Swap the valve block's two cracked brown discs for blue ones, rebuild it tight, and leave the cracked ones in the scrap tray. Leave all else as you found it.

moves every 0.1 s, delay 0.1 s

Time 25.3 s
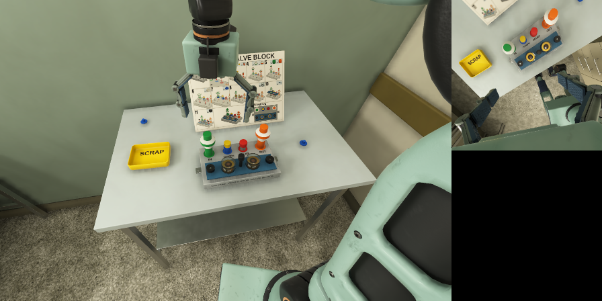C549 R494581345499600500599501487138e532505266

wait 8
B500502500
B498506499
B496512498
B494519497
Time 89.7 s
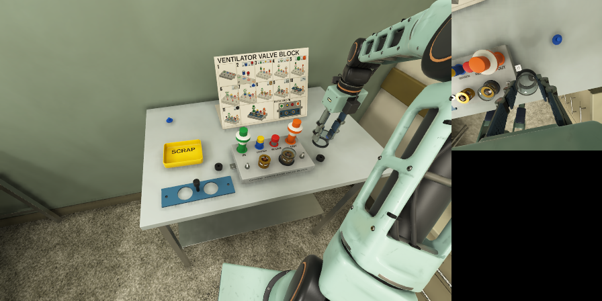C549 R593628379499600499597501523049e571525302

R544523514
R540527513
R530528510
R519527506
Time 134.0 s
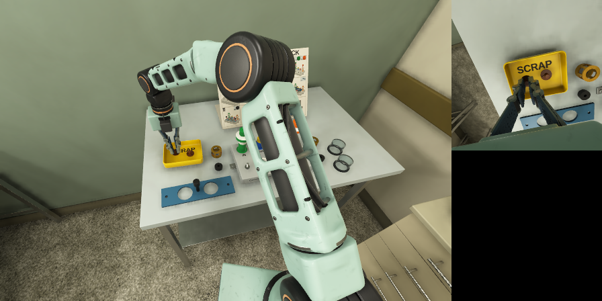C549 R451646375500600500597500523011e511541322

R500508500
hold
R501501500500500500513
hold
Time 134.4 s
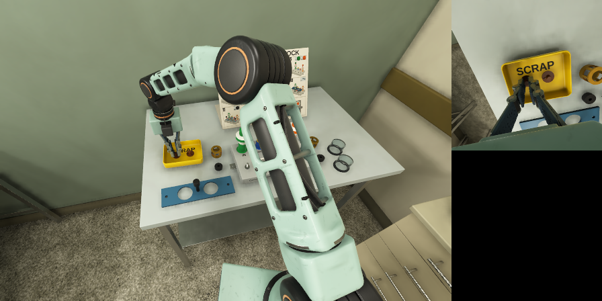C549 R451647375500600500597500523012e511541322

hold
hold
hold
hold
R499490500501500500500e504496499
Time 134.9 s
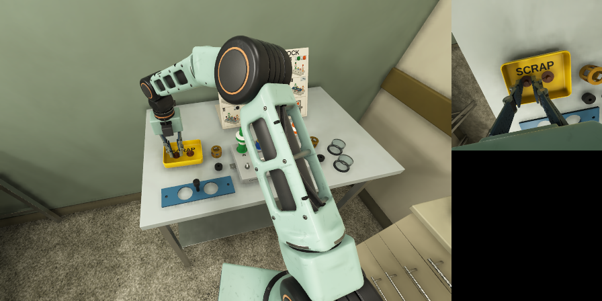C549 R451648375500600500597500523024e511541322

R499481502502499501500
R497478511505497503500
R493481522508495504500
R489486534509494504500
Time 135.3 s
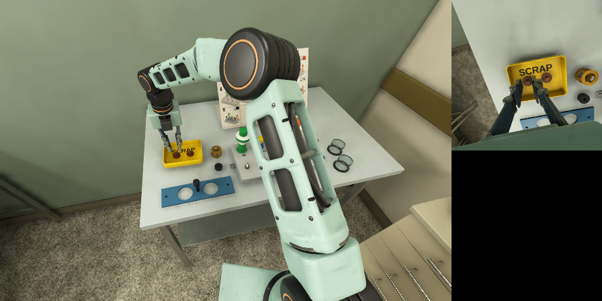C549 R450640380496600507596502527024e514538320

R486490543509494504500
R485494548509494504500
R485496549509494504500
R485498549510494504500
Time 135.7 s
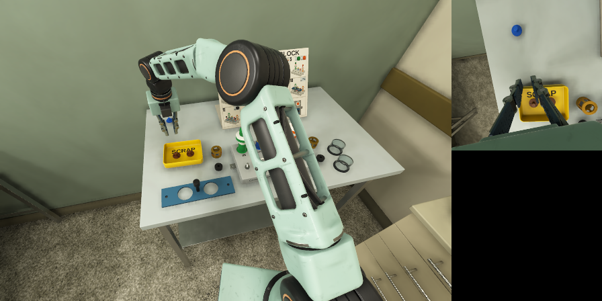C549 R443636399489598519593503536024e510546325

R485500549510494504500
R484503548511494504500
R485506546511494504500
R487508539511494503500
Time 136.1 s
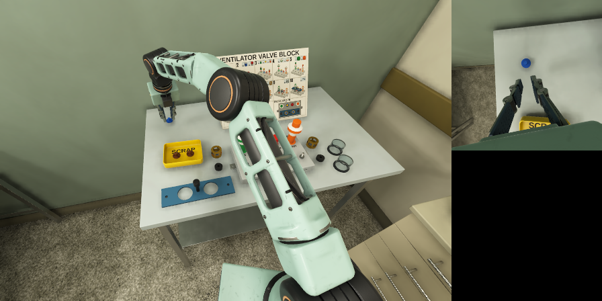C549 R437637419482593531589503545024e505560331

R490511531511494503500
R494511517508496503500
R498510506505498502500
R499505501503499501500
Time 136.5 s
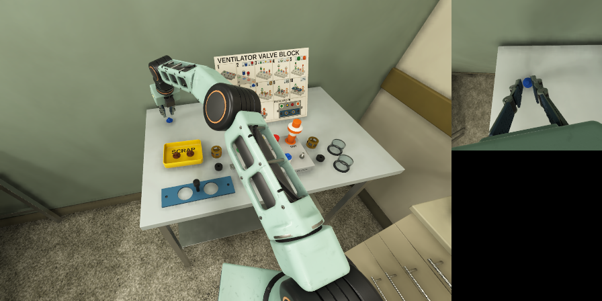C549 R434642428477589540586500550024e505565332

R499502500
hold
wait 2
R499505500
R499510500
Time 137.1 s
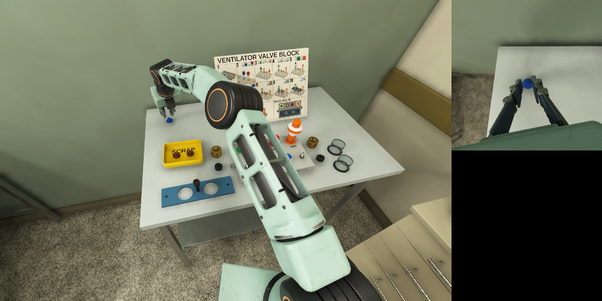C549 R434643428476588541586500551024e505565332

R499513500
R500510501
R500507500
R500504500
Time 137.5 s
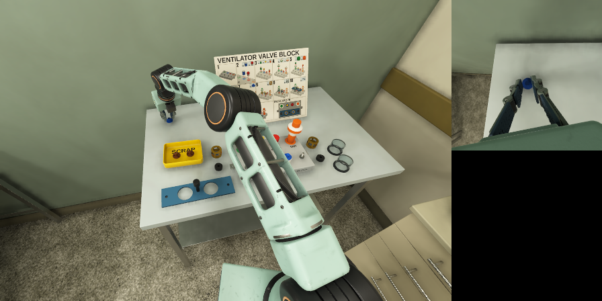C549 R433647428476588541586500551024e504567333

R500502500
hold
hold
R500500500500500500484
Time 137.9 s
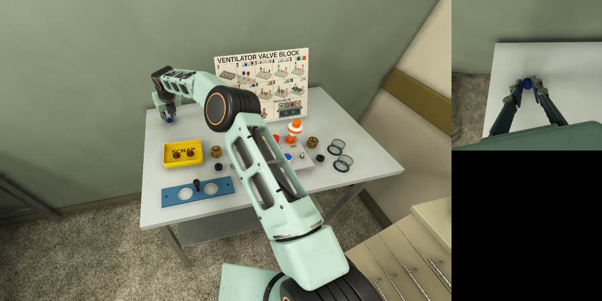C549 R433648428476588541586500551024e504567333

hold
hold
hold
hold
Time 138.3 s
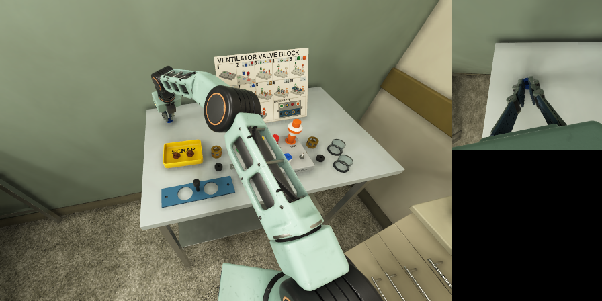C549 R433648428476588541586500551011e504567333

hold
R500499500500500500497
R500496500500500500497
R501491498
R504488488500499500500
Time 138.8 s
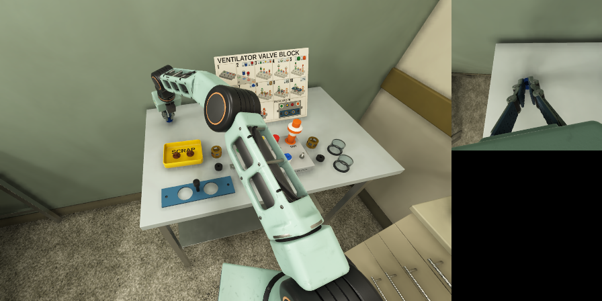C549 R434646428476588541586500551011e505566333

R509486476e518464492
R514485464500499500500
R518487457
R523489453499499499500
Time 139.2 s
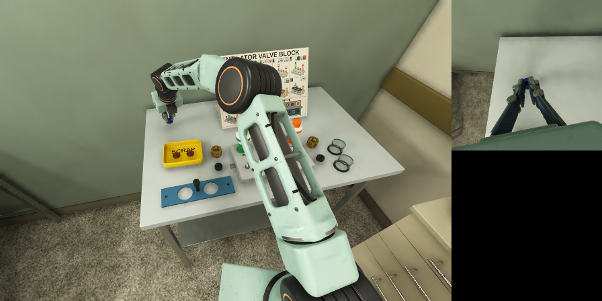C549 R439640414475588542586500552011e513546326

R525490453499498499500
R527491454
R530492456
R532493459498499499500
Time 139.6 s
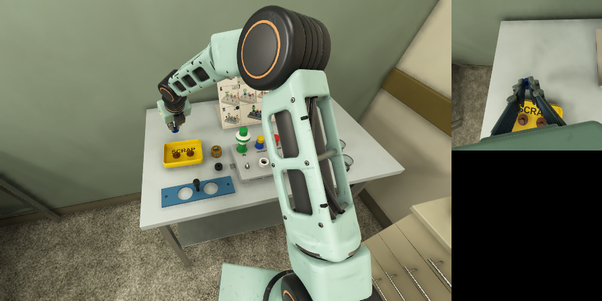C549 R452636394475588541585499553011e521528313

R534493461
R537493463499499500500
R539493465499498500500
R541493467
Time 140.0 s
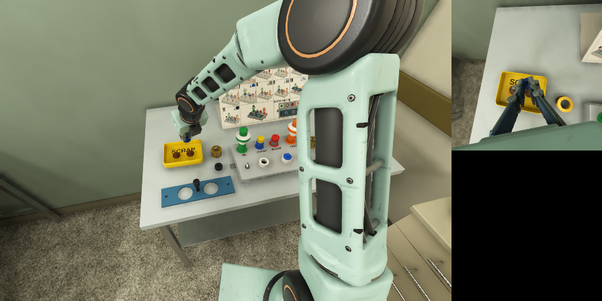C549 R468632378474588541584500554011e531516299

R542494471
R545495474499499499500
R546495477
R547496481499499500500
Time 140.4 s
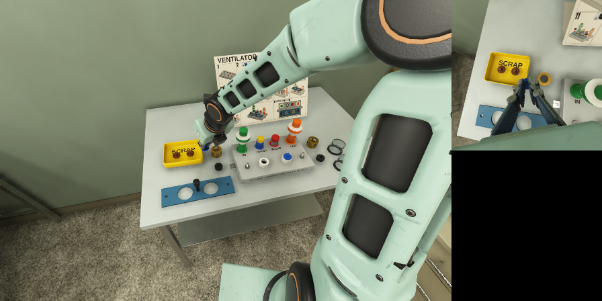C549 R487630366474588540583499555011e542509285

R546496484499498500500e524493475
R547497487e520494475
R548497489500499500500e518496476
R551498492500499500500e519498479
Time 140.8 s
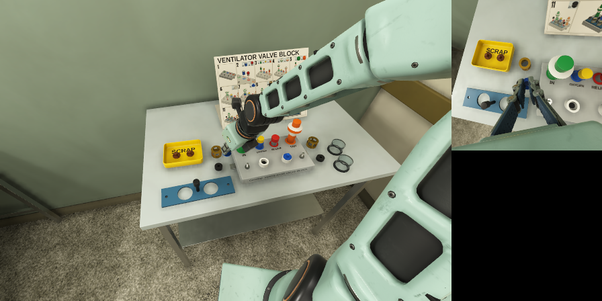C549 R510629360474588539582499557011e551507274

R554499494e523500483
R551502496500499500500e527504488
R548505498
R538508499
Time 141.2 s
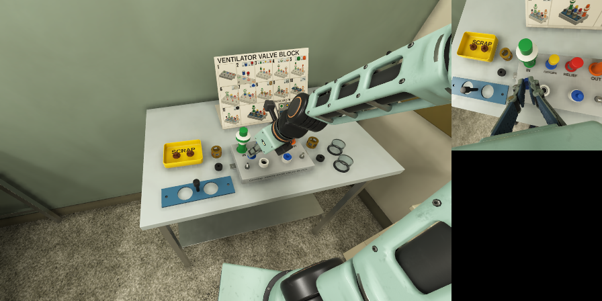C549 R529630358472588539582500558011e563508269

R526511500500499499500
R512510500
R504507500
R501504500
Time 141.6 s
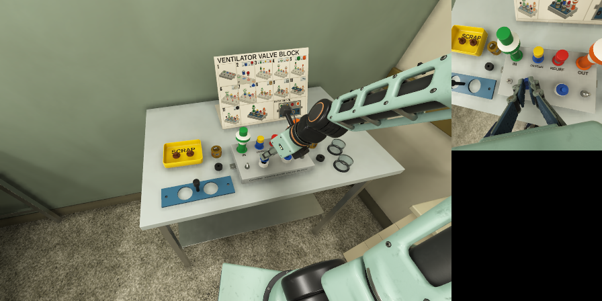C549 R536634358473588538581500559011e569510270

hold
hold
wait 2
R500505500
R500509500
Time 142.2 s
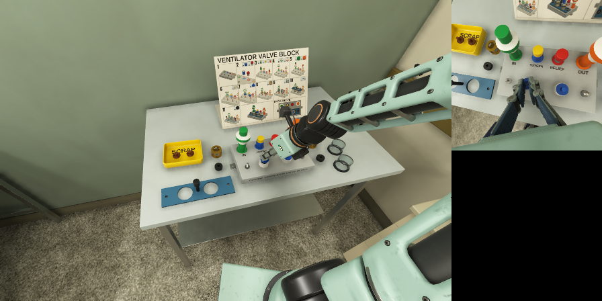C549 R536634359473588539581499559011e569511271

R499508500
R500504500
hold
hold
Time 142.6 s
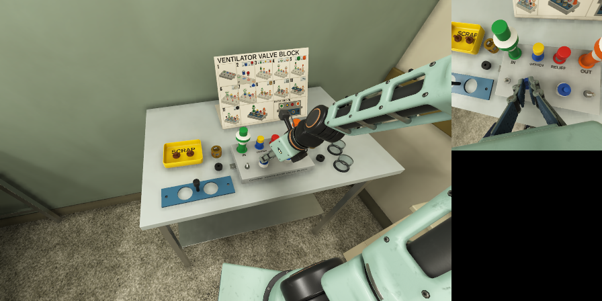C549 R536637358473588539581499559011e570512273

hold
R500500500499500500513
hold
hold
hold
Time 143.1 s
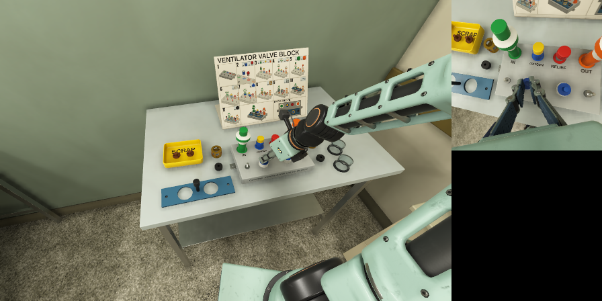C549 R536637358473589538581500559024e570512273

hold
hold
R500496500
R500491500499501499500
R494487502496503499500
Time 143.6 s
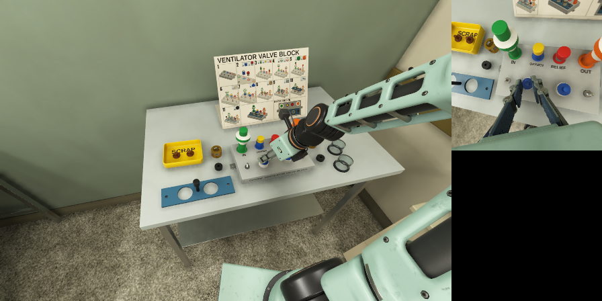C549 R536634359474589537582500558024e568511272

R481486504493505498500
R467489505491507497530
R456494501491507497500e468496514
R450498499491507497500e475500518
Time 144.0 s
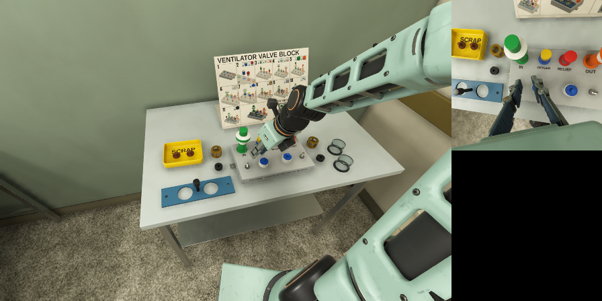C549 R521630360481594527587503549043e554508275

R449502499491508496500e479503523
R449504501491508496500
R454506507491508497500
R462507515491508497500
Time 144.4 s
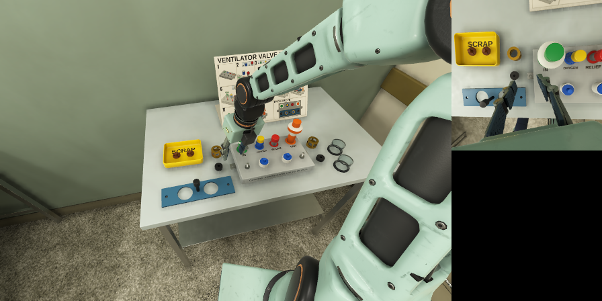C549 R503632361488598518592504539054e546511288

R469509526491508496500
R476510533491508496500
R485512535492508495500
R492513531493507496500
